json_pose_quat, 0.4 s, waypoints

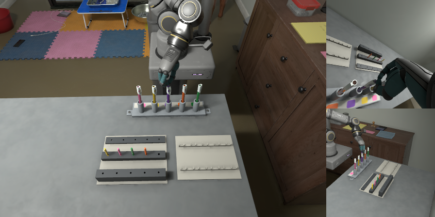R 385 -24 148, 8 -6 -100, 77 -64 10, 0, tips 15 31 91, 16 44 92, 6 38 53. Base. Camera 839 -30 602, -62 -1 -79, 0 100 -2
{"arm": {"position": [0.385, -0.024, 0.148], "rotation": [0.044, 0.904, 0.424, 0.021], "gripper": 0.000, "thumb": [0.015, 0.031, 0.091], "index": [0.016, 0.044, 0.092], "middle": [0.006, 0.038, 0.053]}, "base": [0.000, 0.000, 0.000]}

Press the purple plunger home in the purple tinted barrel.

{"arm": {"position": [0.385, -0.023, 0.147], "thumb": [0.014, 0.029, 0.091], "index": [0.016, 0.045, 0.093]}}
